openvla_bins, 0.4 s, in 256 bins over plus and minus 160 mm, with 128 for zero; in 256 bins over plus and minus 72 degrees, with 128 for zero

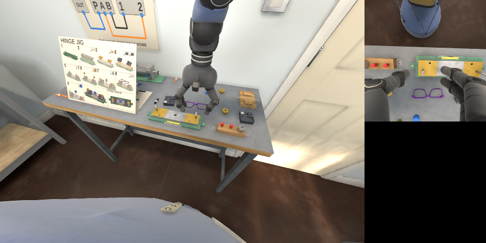R 52 -55 490, -2 67 74, -96 -23 18, 73, tips 0 -48 177, 15 46 178, -15 49 178. Base. Camera 427, 0 -66 -75

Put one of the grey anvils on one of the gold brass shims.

193 116 125 128 127 126 121 128 128 128 128 128 128 128 127 129 128 128 128
